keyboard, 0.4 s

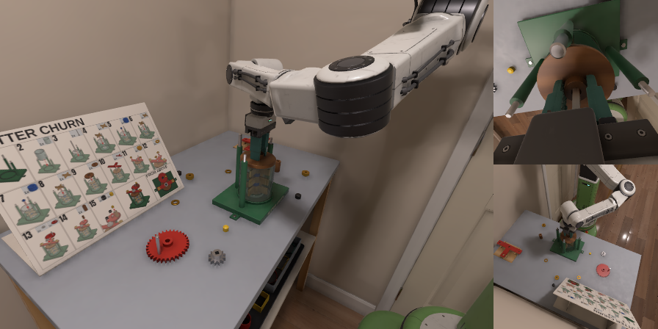R 54 310 669, 0 100 0, 52 0 85, 31. Base. Camera 472, 3 46 89, 100 -6 0

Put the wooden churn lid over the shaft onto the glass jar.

> f11 s1 x30
